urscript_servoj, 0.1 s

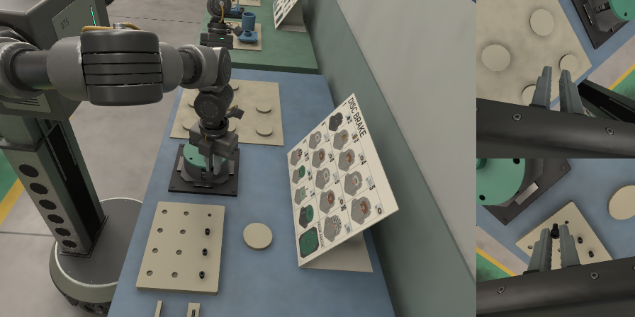R joints 112 25 -121 109 -64 12 -77, 505 -203 154, 0 0 -100, 93 -37 0, 12. L joints 104 54 -104 123 -58 13 119, 451 228 186, 2 -44 -90, -69 -66 31, 12. Torso joints 786. Base. Camera 583 -790 769, -2 72 -70, 99 9 6
servoj([1.9544, 0.4363, -2.1162, 1.8961, -1.1126, 0.2100, -1.3445]) # right
rq_move(227) # right
servoj([1.8120, 0.9412, -1.8092, 2.1449, -1.0210, 0.2304, 2.0813]) # left
rq_move(227) # left
set_torso([0.786])
set_base([0.000, 0.000, 0.0000])

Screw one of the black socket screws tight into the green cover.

servoj([1.9715, 0.3476, -2.1464, 1.8767, -1.0498, 0.2327, -1.7289]) # right
rq_move(255) # right
servoj([1.8119, 0.9421, -1.8091, 2.1462, -1.0206, 0.2297, 2.0814]) # left
set_base([0.000, 0.000, -0.0002])
